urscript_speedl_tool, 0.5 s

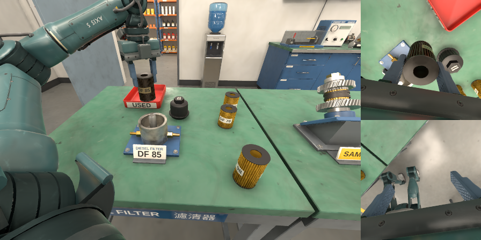R 441 88 37, 0 100 0, 83 0 -56, 110. L -120 172 463, 1 100 -1, 82 0 58, 56. Base. Head 34 36. Camera 339, 0 59 81, 100 0 0

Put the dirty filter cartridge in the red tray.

speedl(in_tool([0.000, 0.000, 0.000, 0.00, 0.00, 0.00]), a=5) # right
rq_move(0) # right
speedl(in_tool([0.212, 0.074, 0.066, 0.00, 0.00, 0.07]), a=5) # left
rq_move(147) # left
set_base([0.000, 0.000, 0.000])
set_head([0.00, 0.00])
